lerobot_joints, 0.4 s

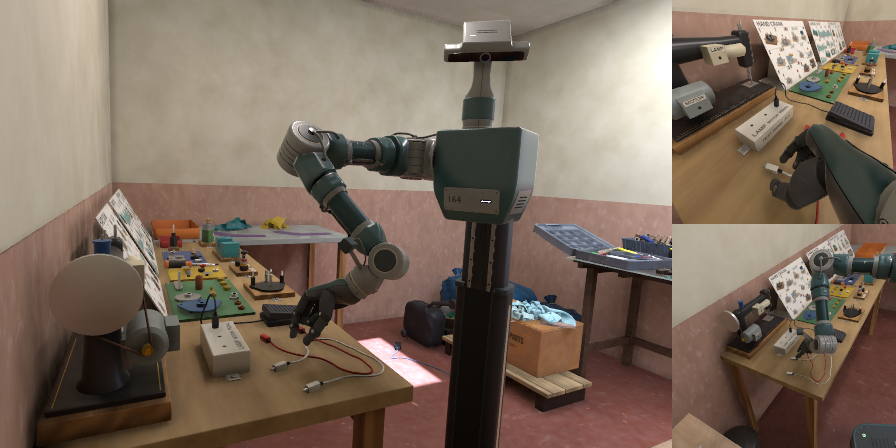R joints 93 18 -134 109 -123 95 32, 500 -142 892, 59 -7 -81, -13 -99 -1, 14, tips 15 26 124, 16 67 125, 6 44 74, -10 40 66, -21 39 60. Torso joints 754. Base. Camera 1064 392 1203, -77 -63 -12, -64 77 4
{"j1.pos": 92.9, "j2.pos": 18.5, "j3.pos": -134.0, "j4.pos": 109.5, "j5.pos": -123.4, "j6.pos": 95.2, "j7.pos": 32.0, "grip.pos": 15, "thumb_x.pos": 15.5, "thumb_y.pos": 26.2, "thumb_z.pos": 124.1, "index_x.pos": 15.5, "index_y.pos": 66.7, "index_z.pos": 125.4, "middle_x.pos": 6.1, "middle_y.pos": 43.8, "middle_z.pos": 74.2, "ring_x.pos": -10.1, "ring_y.pos": 40.2, "ring_z.pos": 66.2, "little_x.pos": -21.3, "little_y.pos": 39.1, "little_z.pos": 59.7, "t1.pos": 754.2, "forward.pos": 0.0, "left.pos": 0.0, "turn_left.pos": 0.0}

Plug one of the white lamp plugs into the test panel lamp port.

{"j1.pos": 92.4, "j2.pos": 18.8, "j3.pos": -134.5, "j4.pos": 108.5, "j5.pos": -124.1, "j6.pos": 94.4, "j7.pos": 31.5, "grip.pos": 15, "thumb_x.pos": 14.7, "thumb_y.pos": 25.5, "thumb_z.pos": 124.4, "index_x.pos": 14.7, "index_y.pos": 67.5, "index_z.pos": 125.9, "middle_x.pos": 6.0, "middle_y.pos": 43.7, "middle_z.pos": 73.5, "ring_x.pos": -10.2, "ring_y.pos": 40.4, "ring_z.pos": 65.3, "little_x.pos": -21.0, "little_y.pos": 39.1, "little_z.pos": 59.8, "t1.pos": 754.1, "forward.pos": 0.0, "left.pos": 0.0, "turn_left.pos": 0.0}
